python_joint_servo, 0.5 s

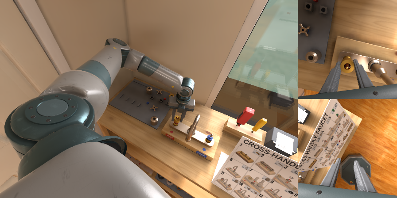R joints 103 58 -95 130 -81 90 -54, 463 -276 407, 0 0 -100, -82 -58 0, 40. L joints 73 49 -103 106 -109 69 -82, 542 282 122, 0 0 -100, 60 -80 0, 38. Torso joints 872. Base. Head 47 48. Camera 109 58 815, 45 49 -75, 73 -68 0
right.servo_j([1.795, 1.012, -1.659, 2.265, -1.422, 1.570, -0.937])
right.gripper.move(0.040)
left.servo_j([1.279, 0.848, -1.792, 1.841, -1.897, 1.211, -1.426])
left.gripper.move(0.038)
torso.move(0.872)
base.move(0.000, 0.000, 0.000)
head.move(0.825, 0.840)

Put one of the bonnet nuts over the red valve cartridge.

right.servo_j([1.794, 1.011, -1.659, 2.262, -1.422, 1.570, -0.939])
left.servo_j([1.248, 0.835, -1.797, 1.809, -1.918, 1.181, -1.434])
left.gripper.move(0.026)
